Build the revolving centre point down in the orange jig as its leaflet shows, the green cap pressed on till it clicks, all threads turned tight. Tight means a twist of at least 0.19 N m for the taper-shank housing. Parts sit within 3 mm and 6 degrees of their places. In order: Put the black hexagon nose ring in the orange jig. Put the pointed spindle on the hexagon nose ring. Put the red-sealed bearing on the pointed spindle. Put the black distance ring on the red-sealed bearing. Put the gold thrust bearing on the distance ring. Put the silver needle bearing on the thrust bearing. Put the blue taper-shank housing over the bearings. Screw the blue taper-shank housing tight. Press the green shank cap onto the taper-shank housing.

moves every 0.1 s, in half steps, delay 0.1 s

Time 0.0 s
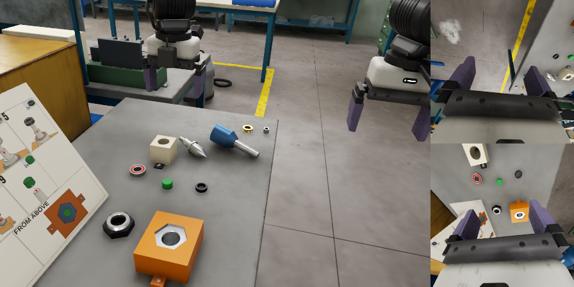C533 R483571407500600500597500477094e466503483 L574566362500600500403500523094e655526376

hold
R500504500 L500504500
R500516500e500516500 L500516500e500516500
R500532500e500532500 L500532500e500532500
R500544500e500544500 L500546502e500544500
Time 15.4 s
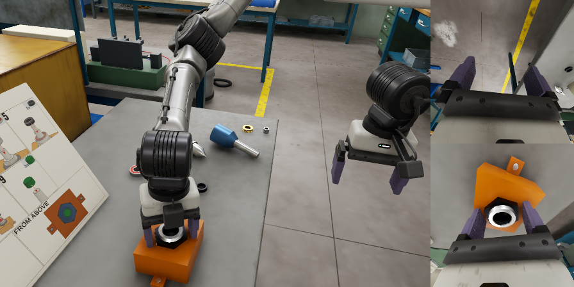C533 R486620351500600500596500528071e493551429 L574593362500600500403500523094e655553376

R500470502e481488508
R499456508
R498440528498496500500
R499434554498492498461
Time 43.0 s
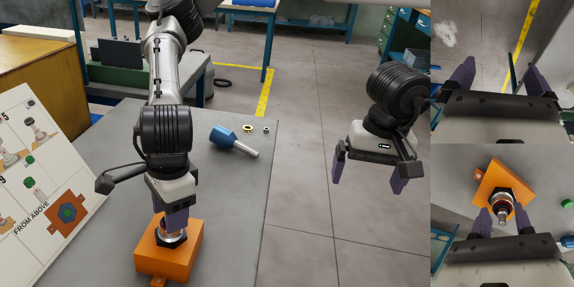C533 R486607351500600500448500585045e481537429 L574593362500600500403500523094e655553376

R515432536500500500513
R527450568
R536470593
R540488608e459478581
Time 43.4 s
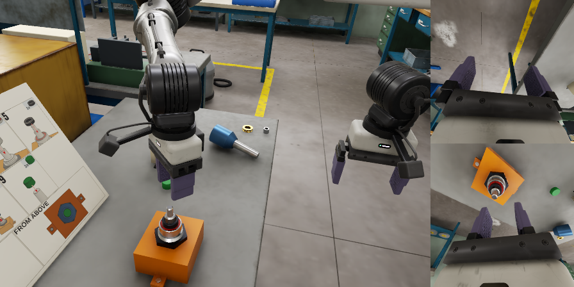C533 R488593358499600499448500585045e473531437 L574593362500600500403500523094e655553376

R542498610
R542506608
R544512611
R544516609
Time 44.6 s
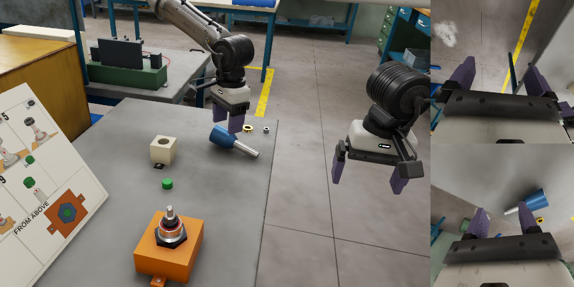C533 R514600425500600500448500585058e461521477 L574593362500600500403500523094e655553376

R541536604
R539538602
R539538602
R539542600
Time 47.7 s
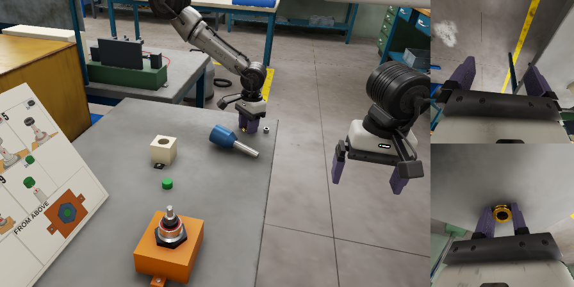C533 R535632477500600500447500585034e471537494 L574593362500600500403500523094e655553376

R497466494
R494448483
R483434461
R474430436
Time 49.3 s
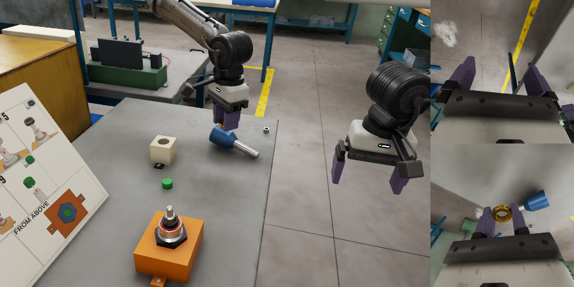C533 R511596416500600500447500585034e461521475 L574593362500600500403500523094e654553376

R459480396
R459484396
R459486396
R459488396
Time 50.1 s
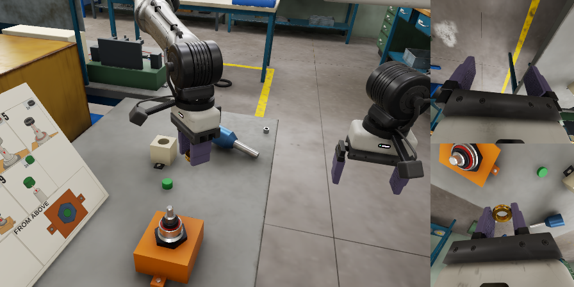C533 R495591375501600500447500585034e467528450 L574593362500600500403500523094e655553376

R463518411
R470524423
R477524445
R485522464
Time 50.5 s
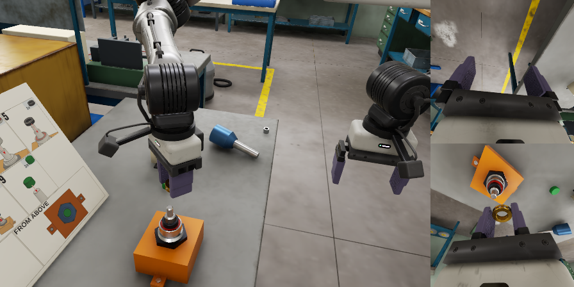C533 R487595355501600500447500585034e474531435 L574593362500600500403500523094e655553376

R492516481
R497510492
R498504498
hold
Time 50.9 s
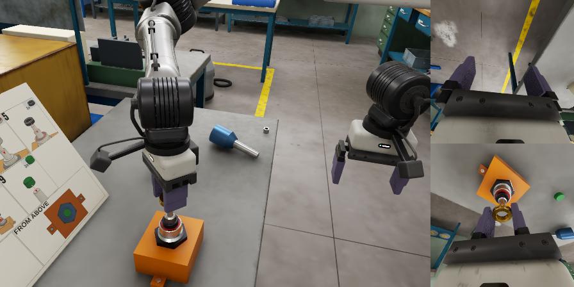C533 R486598351500600500447500585034e477533430 L574593362500600500403500523094e655553376

hold
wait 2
R500504500
R500510502
R500522502
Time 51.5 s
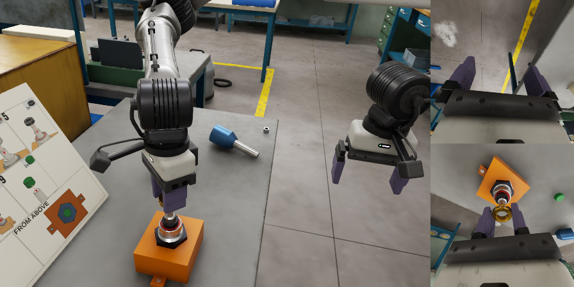C533 R485598351500600500447500585034e478533430 L574593362500600500403500523094e655553376

R500532500
R500536500
R502532498
R500526500
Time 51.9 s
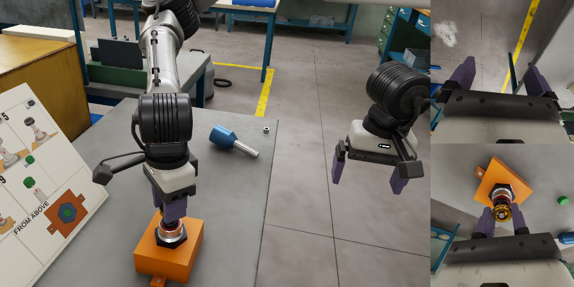C533 R485604351500600500447500585034e479535429 L574593362500600500403500523094e655553376

R500520500
R500512500
R500506500
hold
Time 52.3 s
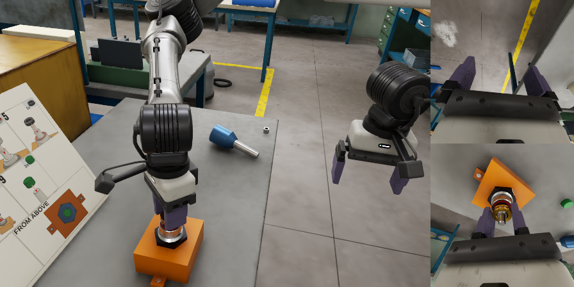C533 R486608351500600500448500585034e481537429 L574593362500600500403500523094e655553376

hold
R500500500500500500516
hold
hold
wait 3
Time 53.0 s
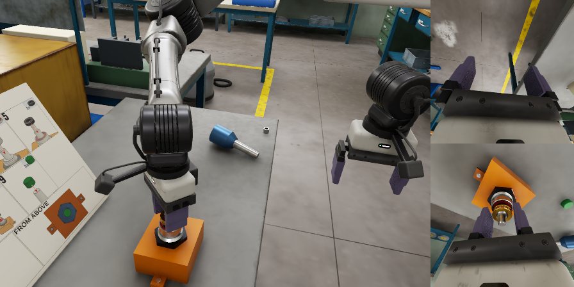C533 R486608351500600500447500585041e481537429 L574593362500600500403500523094e655553376

hold
hold
R500494500
R500484500
R500460500
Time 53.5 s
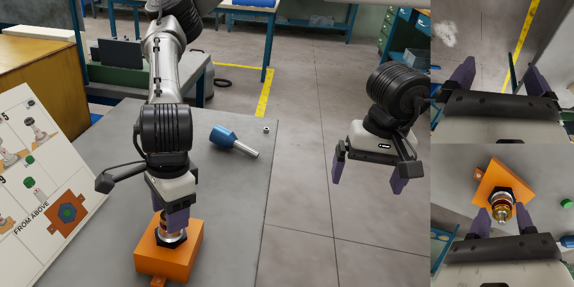C533 R486608351500600500447500585050e481537429 L574593362500600500403500523094e655553376

R501442504
R511434524
R524440549500500500492
R538458578
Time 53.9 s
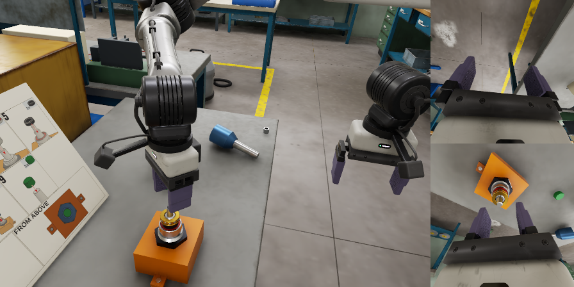C533 R486598352500600500447500585050e477533432 L574593362500600500403500523094e655553376

R550476595
R555492604
R555500604
R555508604e476484563
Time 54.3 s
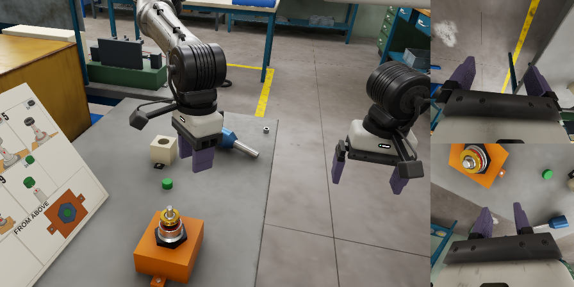C533 R497591373499600499447500585042e469530446 L574593362500600500403500523094e655553376

R555512604
R555516604
R555520604
R555522604
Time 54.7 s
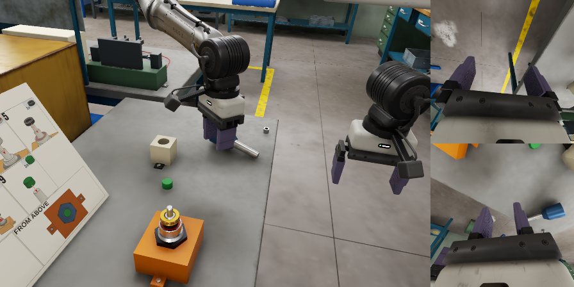C533 R508593395499600499448500585042e464527459 L574593362500600500403500523094e655553376

R553524602
R553526602
R554526600
R554528600
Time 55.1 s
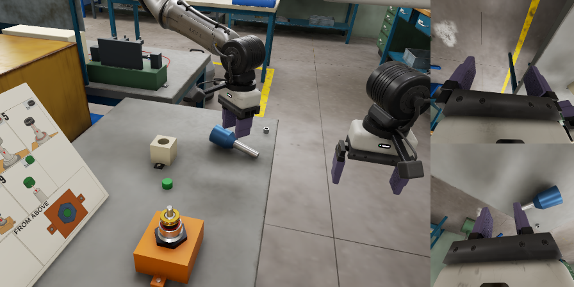C533 R518598413500600499448500585042e463527469 L574593362500600500403500523094e655553376

R552532599
R552534599
R552534599
R552536597
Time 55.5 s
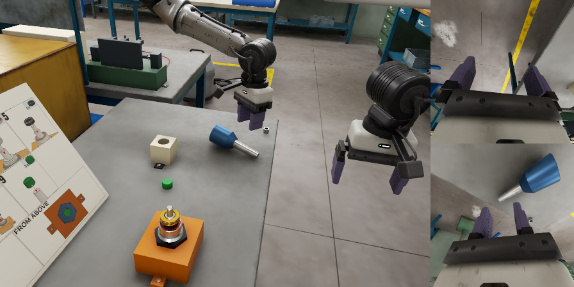C533 R529604434500600500448500585042e465530477 L574593362500600500403500523094e655553376

R552540596
R550544595
R548546593
R544546584
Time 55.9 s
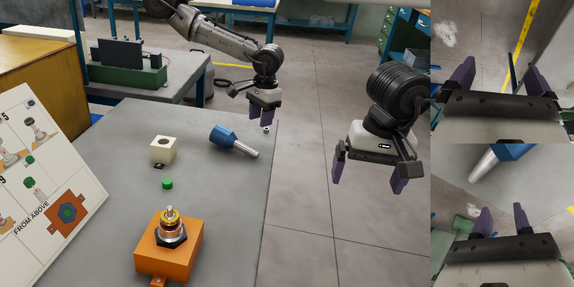C533 R540612454500600500448500585042e469537485 L574593362500600500403500523094e655553376

R539544572
R527538554
R519530537
R510520519
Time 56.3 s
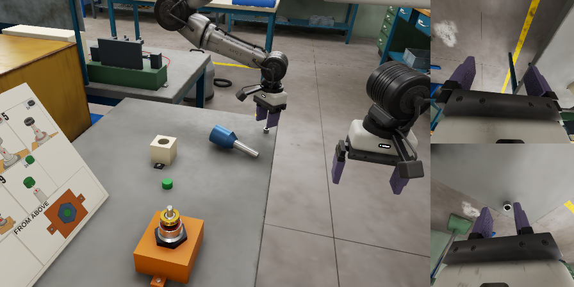C533 R548621470500600500448500585042e475544491 L574593362500600500403500523094e655553376

R505510509
hold
hold
hold
R502508502
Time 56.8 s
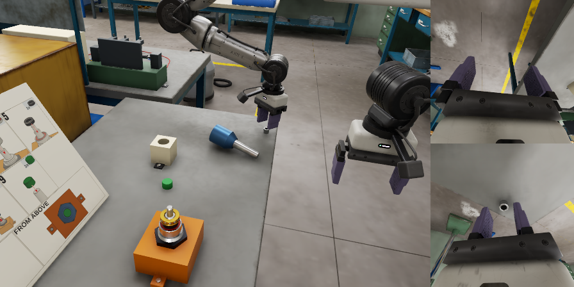C533 R549624473500600500448500585042e477546493 L574593362500600500403500523094e655553376

R501520504
R501532506
R501536504500500500460
R502528500500500500460
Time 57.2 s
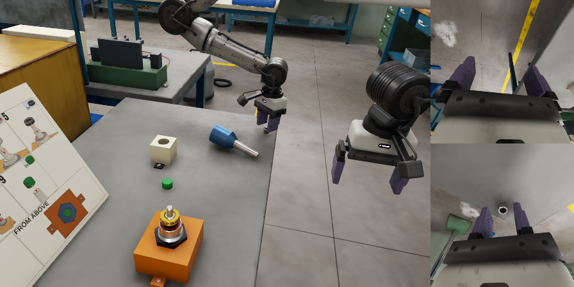C533 R549628473500600500448500585042e478547493 L574593362500600500403500523094e655553376

R500516500500500500460
R500506500500500500464
R500502500
hold
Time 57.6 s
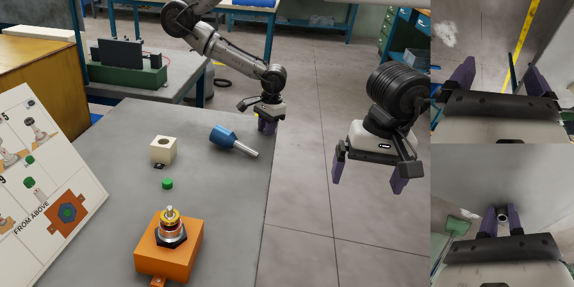C533 R550632474500600500448500585018e479549493 L574593362500600500403500523094e655553376

hold
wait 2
R500494500
R500486498
R497466494
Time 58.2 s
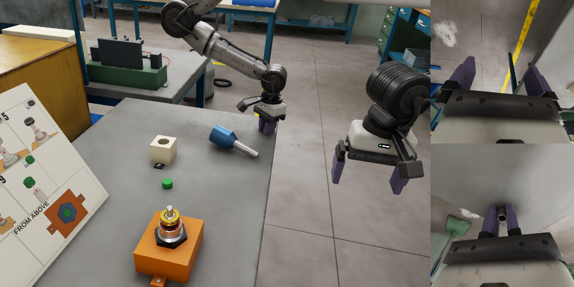C533 R550632473500600500448500585018e479549493 L574593362500600500403500523094e655553376

R490446485
R477434461
R464432435
R456438416
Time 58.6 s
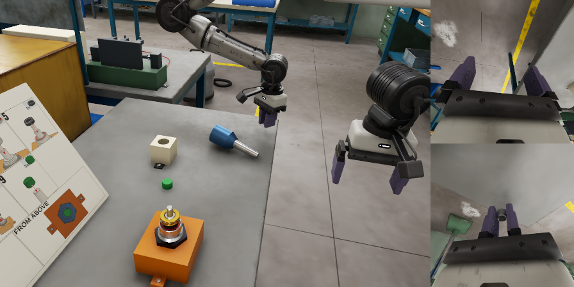C533 R548623471500600500447500585018e475544491 L574593362500600500403500523094e655553376

R453448409
R452456407
R452458407
R452458407
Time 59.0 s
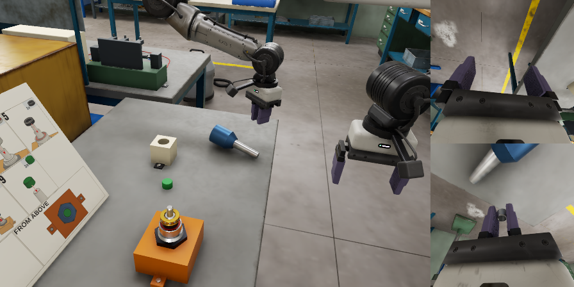C533 R538610451500600500448500585018e468536484 L574593362500600500403500523094e655553376

R450458407
R450460405
R450464403
R450466403
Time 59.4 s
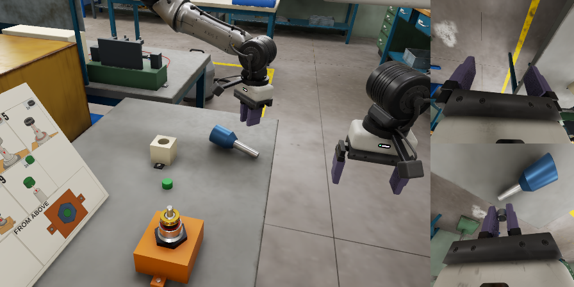C533 R529602434500600500447500585018e464529476 L574593362500600500403500523094e655553376

R448470403e493482461
R448474403e495486457
R448478401
R448482401
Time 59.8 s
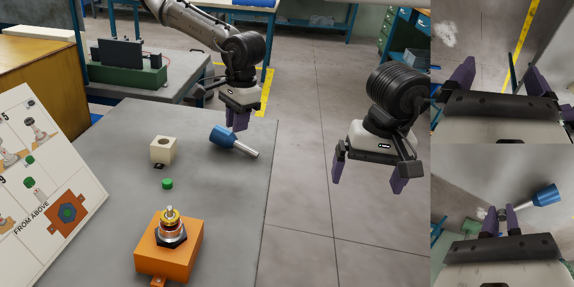C533 R517595411500600500448500585018e463526468 L574593362500600500403500523094e655553376

R448484401
R446486400
R446490400
R449494399
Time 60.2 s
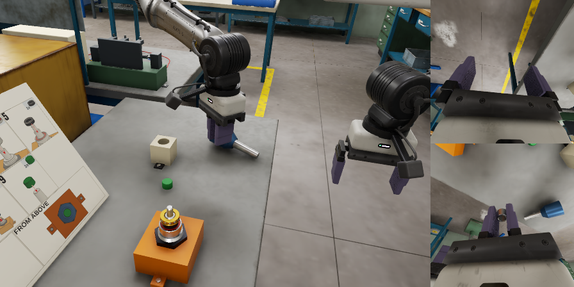C533 R506592391500600500448500585018e464527458 L574593362500600500403500523094e655553376

R449498399
R448502401
R448508403
R453518413498500502500
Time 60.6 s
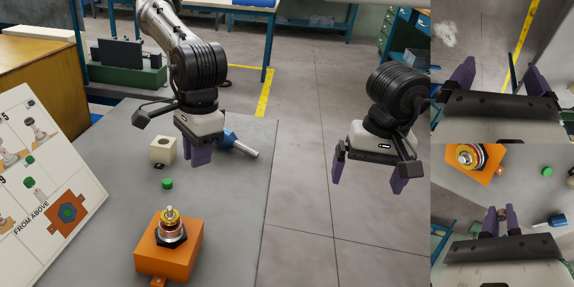C533 R495591369500600500448500585018e469529445 L574593362500600500403500523094e655553376

R461524424
R471526444
R481524463
R488518482
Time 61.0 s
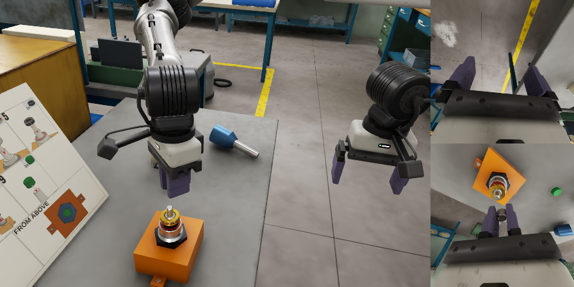C533 R487595353500600500448500585018e476532433 L574593362500600500403500523094e654553376

R495512493
hold
hold
hold
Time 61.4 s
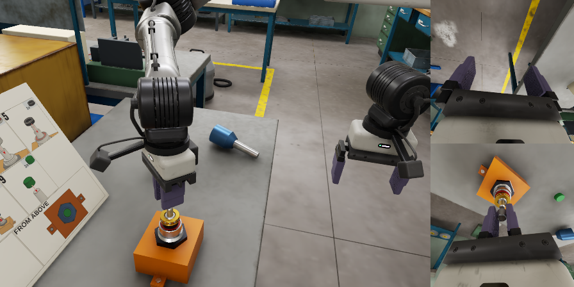C533 R485598351500600499447500585018e477533430 L574593362500600500403500523094e655553376

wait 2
R500506500
R502512500
R502524500
R500532500
